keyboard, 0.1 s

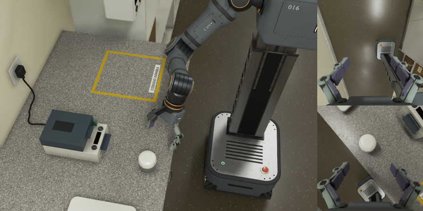R 16 1051 668, -26 94 -24, -64 2 77, 106. L 775 860 654, 0 100 0, -98 0 18, 106. Camera 1156, 1 79 61, 100 -1 0

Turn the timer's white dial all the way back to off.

R> d7 r4 w6 k1 j2
